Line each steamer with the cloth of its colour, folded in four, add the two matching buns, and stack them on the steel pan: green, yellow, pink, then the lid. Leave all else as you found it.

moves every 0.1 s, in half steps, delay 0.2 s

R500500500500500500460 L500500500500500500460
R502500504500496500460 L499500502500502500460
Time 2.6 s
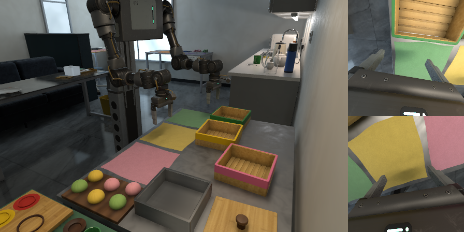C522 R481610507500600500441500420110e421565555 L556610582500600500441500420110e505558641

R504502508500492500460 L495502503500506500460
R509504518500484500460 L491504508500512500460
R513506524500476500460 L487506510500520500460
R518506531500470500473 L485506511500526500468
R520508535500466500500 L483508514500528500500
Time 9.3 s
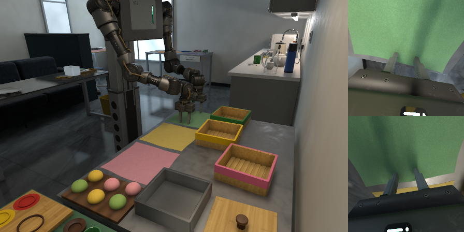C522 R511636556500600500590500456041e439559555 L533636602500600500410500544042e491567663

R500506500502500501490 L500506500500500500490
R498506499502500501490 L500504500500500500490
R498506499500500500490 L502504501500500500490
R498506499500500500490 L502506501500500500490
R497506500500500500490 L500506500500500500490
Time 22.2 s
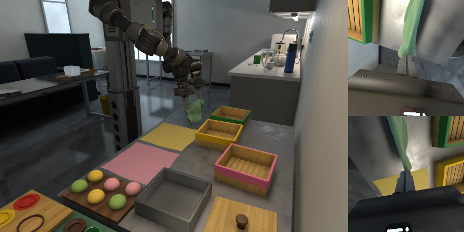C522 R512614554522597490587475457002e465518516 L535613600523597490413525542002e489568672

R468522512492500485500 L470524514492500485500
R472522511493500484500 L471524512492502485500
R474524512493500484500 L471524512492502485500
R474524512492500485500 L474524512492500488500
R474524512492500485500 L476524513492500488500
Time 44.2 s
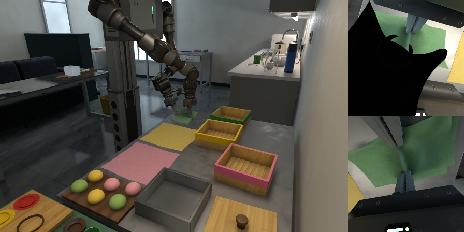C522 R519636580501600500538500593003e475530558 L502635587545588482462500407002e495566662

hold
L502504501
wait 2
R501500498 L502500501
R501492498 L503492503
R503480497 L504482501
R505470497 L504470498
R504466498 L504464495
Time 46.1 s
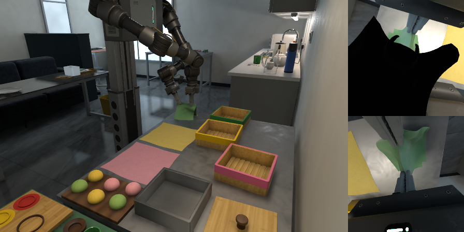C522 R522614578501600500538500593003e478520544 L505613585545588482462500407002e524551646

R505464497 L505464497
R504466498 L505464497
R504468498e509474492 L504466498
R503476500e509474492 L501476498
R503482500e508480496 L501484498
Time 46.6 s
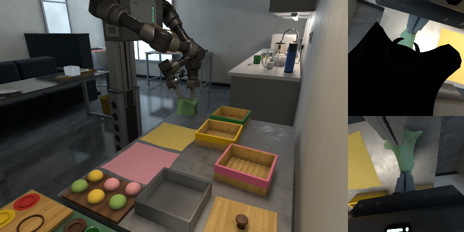C522 R524604578501600500538500593003e480514541 L506603585545588482462500407002e532544641

Re506490500
hold
hold
hold
hold
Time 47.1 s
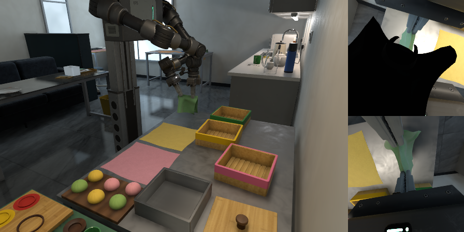C522 R524603578501600500538500593003e482512541 L507602585545588482462500407002e533543640

hold
hold
hold
hold
hold
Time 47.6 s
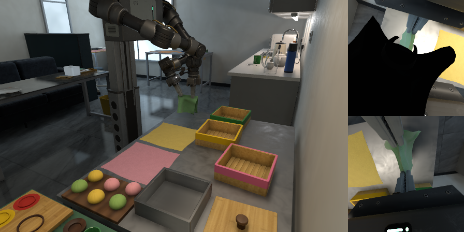C522 R524603578500600500538500593003e482512541 L507602585545588482462500407002e533543640

hold
Le500506513
Le496518533
Le492526546
Le490528549
Le487526546
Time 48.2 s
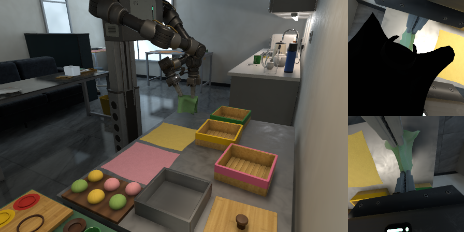C522 R524603578501600500538500593003e482512541 L506602585545588482462500407002e532546646

Le484524544
Le479524540
Le476524537
Le474524533
Le471522528
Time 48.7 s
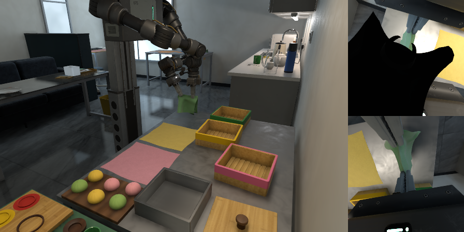C522 R524603578501600500538500593003e482512541 L507602585545588482462500407002e527553657

Le469522524
Le466520521
Le464522517
Le463520513
Le458520509
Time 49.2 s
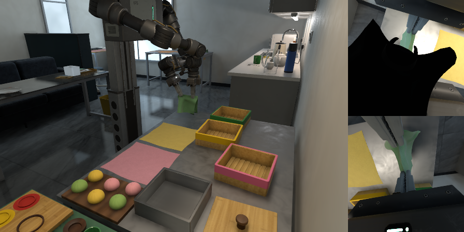C522 R524603578500600500538500593003e482512541 L507602585544588482462500407002e518558663

Le456518505
Le455518501
Le450518497
Le448516493
Le447514489
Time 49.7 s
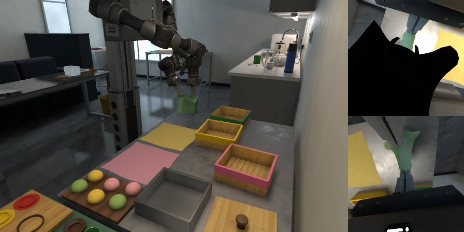C522 R524603578500600500538500593003e482512541 L507602585544588482462500407002e507563664

Le445512485
R500498497500504500500 L500498500500502500500e458508488
R500498494500508500500 L503498500500506500500e481504494
R502496488500514500500 L508496496500514500500e500500503
R506494481500520500500 L512494495501522498500e512500508
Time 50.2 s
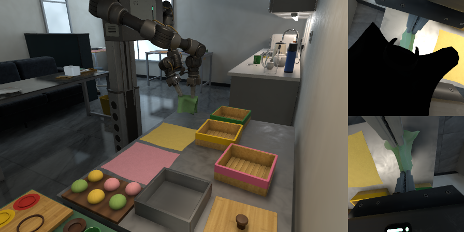C522 R524603577501600500540500592003e481512540 L507601585544588481460499408002e496566662

R507492477500526500500e502488488 L515492492501526498500e518498510
R506492474500530500500e503484487 L516492490500530500500e524496512
R506492474500530500500 L516492490500530500500e525494514
R505492475500532500500 L518492491500530500500
R505492475500532500500e500486487 L519492490500532500500
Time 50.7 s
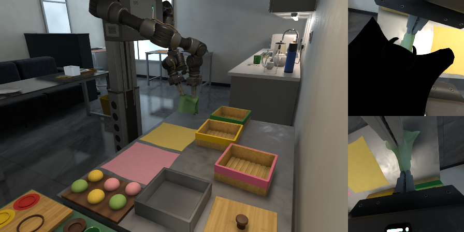C522 R525601572500600500558500581003e481509537 L510600583539588472442500419002e501565664

R505492475500530500500e503480487 L519492490500532500500
R505492475500530500500e499488486 L519492490499530502500
R502492476500530500500e498496487 L519492490499530502500
R502490476500532500500e498490487 L520490488500532500500e504498495
R502492476500532500500e499488489 L520492488500532500500e501498490
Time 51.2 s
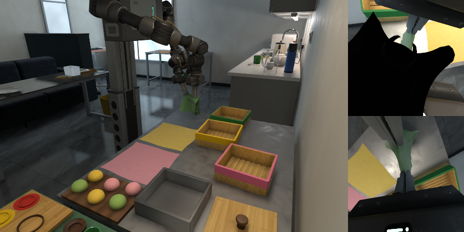C522 R527599565500600500579500561003e481507533 L515598580529588462421500438002e506564666

R501492477500530500500 L519492487500530500500e523492488
R503490479500530500500 L520490486500530500500e558478494
R503492479500532500500e499486492 L523492485500530500500e574468500
R504494480499532502500e502484491 L523494488502530501500e576464504
R503492481499530502500 L522492487500532500500e571464503
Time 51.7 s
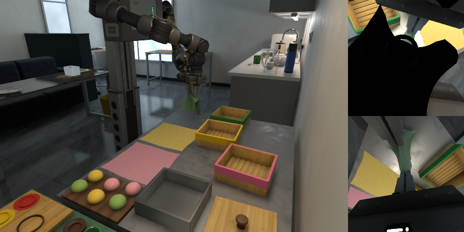C522 R527596559500600500594500533003e480504530 L521595576516588455406500466002e516560665

R500490482500530500500 L522492487500532500500e567462502
R501490480501530498500 L521492484500530500500e562460498
R501492480501530498500 L520490483501530498500e559458492
R501494483503530497500 L520492483503532497500e554456489
R503492484502530494500e488492474 L521492484502530494500e551456483
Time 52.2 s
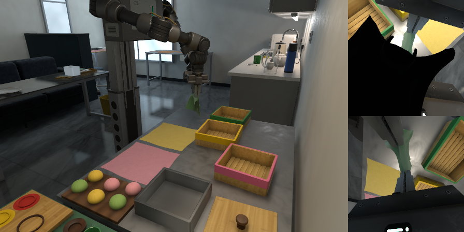C522 R528594554500600500600500509003e479503527 L527593573505588452400501491002e533550664

R503492484504530493500e486488470 L523492483502530494500e548456481
R502490486504530493500e483496470 L520492483504530493500e545454478
R502490486505530491500e481502470 L521492481504530493500e538456474
R502492486505530491500 L521492481504530493500
R502492486504528493500 L520492480504530493500
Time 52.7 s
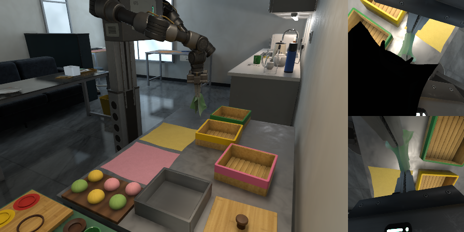C522 R529592550507600502598494480003e475502519 L532591568497589455402506519002e545538659

R502492486504530493500 L520490480504530493500e526460470
R502492488504530493500 L520492480504528493500e527454468
R503492487505530491500 L522492480504528493500
R502492488505528491500 L518492479504530493500
R499492489504528493500 L518492479504528493500
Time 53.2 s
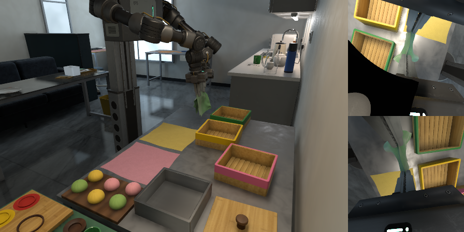C522 R530590546515599503588488454003e470504513 L538589563491591460412512545002e551528650

R501492490502524494500 L516492482504524493500
R501494493503516497500 L510494488502516494500
R500496497501508498500 L505498494500508497500
hold
L502500501500502500500
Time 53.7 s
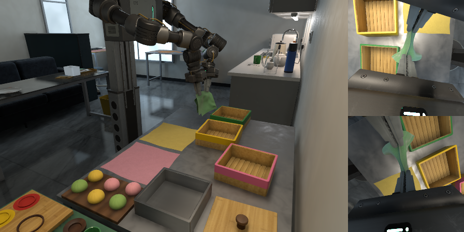C522 R530588544520598502576486437003e467505510 L542588558488593464424515563002e552523644

hold
hold
R498500499500502500500
hold
R500500500
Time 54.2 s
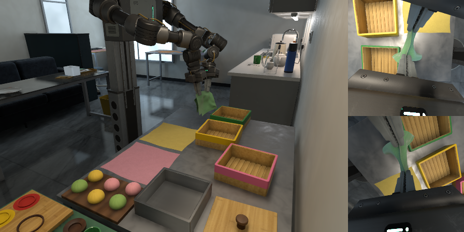C522 R530588544521598502576486436003e467505510 L542588558488593464425515564002e552523643

hold
B500500509
B500500525
B500500542
R503498506 L503500506500498500500 B500500552
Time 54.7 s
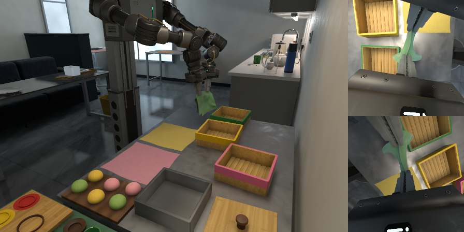C522 R532588547521598503577486438003e470505512 L544588561489593464423515562002e552523647

L504500507 B500500551
B500500539
B500500520
L495498494
R495500491 L495498491
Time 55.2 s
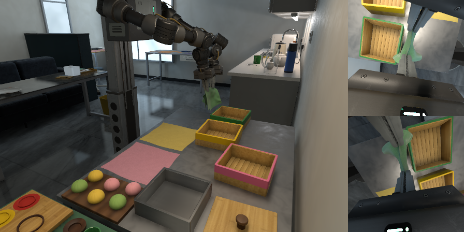C522 R545588565520598505586486451003e488505520 L554588582495592462414515549002e548523667

hold
hold
hold
hold
hold
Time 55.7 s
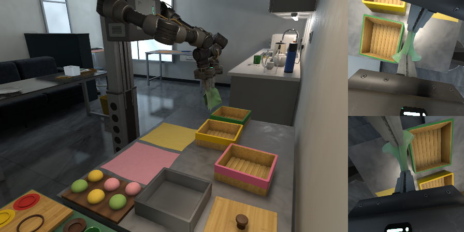C522 R544588564520598506586486450003e488505520 L553588580495593463414515549002e548523666

hold
hold
hold
hold
hold
